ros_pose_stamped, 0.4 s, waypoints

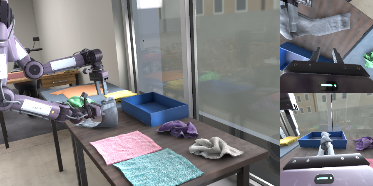R 534 -20 139, 98 19 0, 19 -98 0, 6. L 543 121 176, 8 -1 -100, -36 93 -4, 42. Base. Camera 49 -1334 544, 43 87 -25, 88 -46 -8
right_pose: {position: {x: 0.5343, y: -0.0196, z: 0.1394}, orientation: {x: -0.703, y: -0.070, z: -0.704, w: 0.067}}
right_gripper: {position: 0.0056}
left_pose: {position: {x: 0.5432, y: 0.1212, z: 0.1762}, orientation: {x: -0.186, y: 0.982, z: -0.014, w: 0.036}}
left_gripper: {position: 0.0420}
base: {forward: 0.0000, left: 0.0000, turn_left: 0.000}

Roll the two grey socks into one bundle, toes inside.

right_pose: {position: {x: 0.5335, y: -0.0198, z: 0.1389}, orientation: {x: -0.702, y: -0.069, z: -0.706, w: 0.068}}
right_gripper: {position: 0.0000}
left_pose: {position: {x: 0.5213, y: 0.1441, z: 0.1562}, orientation: {x: -0.218, y: 0.976, z: -0.015, w: 0.028}}
left_gripper: {position: 0.0432}
base: {forward: -0.0001, left: -0.0001, turn_left: 0.000}
